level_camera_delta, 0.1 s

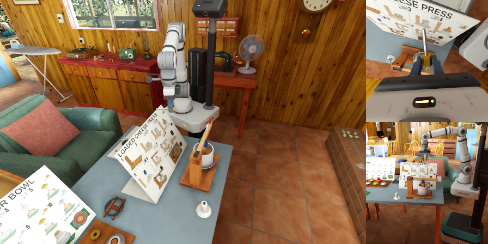R -73 453 761, 0 100 1, 2 -1 100, 27. Base. Camera 789, -2 58 82, 100 4 0

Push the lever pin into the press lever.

R542506461500506500474 B500500500
